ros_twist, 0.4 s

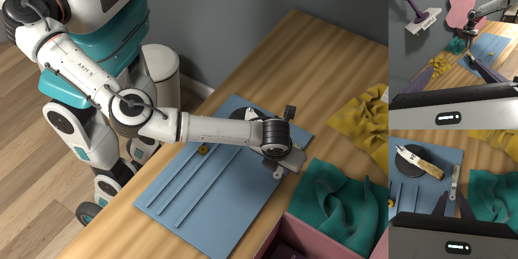R 628 -86 55, 5 37 -93, 99 -14 0, 34. L 438 252 387, 62 -51 -60, -73 -65 -21, 128. Camera 728 -759 1041, -29 54 -79, 89 46 0

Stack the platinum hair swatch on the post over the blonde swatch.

right_twist: {linear: {x: -0.001, y: -0.002, z: -0.048}, angular: {x: 0.00, y: 0.00, z: 0.00}}
right_gripper: {position: 0.034}
left_twist: {linear: {x: 0.000, y: 0.000, z: 0.000}, angular: {x: 0.00, y: 0.00, z: 0.00}}
left_gripper: {position: 0.128}
